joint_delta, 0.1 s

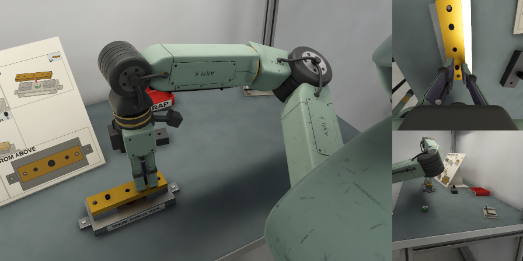R joints 44 104 -64 120 -64 105 -172, 572 116 70, 0 -1 -100, 96 -27 1, 16. Torso joints 572. Base. Camera 113 304 587, 63 -44 -64, -58 -81 -2

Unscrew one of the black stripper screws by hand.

R501503499500501498514500 B500500500
